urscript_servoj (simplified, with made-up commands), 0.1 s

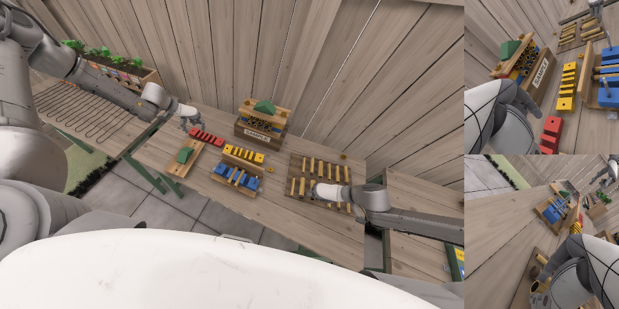R joints 36 76 -95 104 -16 8 45, 429 -317 50, 17 0 -99, 19 98 4, 6, tips 16 35 134, 17 66 135, 7 47 70, -11 45 62. L joints 95 65 -142 103 40 13 43, 606 294 205, 0 0 -100, -47 88 0, 41, tips 12 -11 134, 16 -91 136, 7 -47 80, -11 -43 71. Torso joints 904. Base. Camera 125 12 770, 54 11 -83, 19 -98 0
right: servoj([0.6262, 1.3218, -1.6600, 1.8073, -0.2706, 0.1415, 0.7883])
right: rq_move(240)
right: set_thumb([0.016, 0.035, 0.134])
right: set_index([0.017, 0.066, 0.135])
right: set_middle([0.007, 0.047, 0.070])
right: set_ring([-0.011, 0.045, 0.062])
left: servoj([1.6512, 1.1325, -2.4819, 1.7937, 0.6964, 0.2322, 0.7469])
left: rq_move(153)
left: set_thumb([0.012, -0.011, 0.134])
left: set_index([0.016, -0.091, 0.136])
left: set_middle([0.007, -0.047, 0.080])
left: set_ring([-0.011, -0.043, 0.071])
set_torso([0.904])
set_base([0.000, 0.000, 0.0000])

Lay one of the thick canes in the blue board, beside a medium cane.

right: servoj([0.7893, 1.3582, -1.7917, 1.9570, -0.2886, 0.0319, 0.8951])
right: rq_move(255)
right: set_thumb([0.018, 0.054, 0.127])
right: set_index([0.020, 0.048, 0.128])
right: set_middle([0.007, 0.048, 0.068])
right: set_ring([-0.011, 0.045, 0.061])
left: servoj([1.6513, 1.1319, -2.4827, 1.7924, 0.6966, 0.2337, 0.7473])
left: rq_move(152)
set_base([0.000, 0.000, -0.0002])
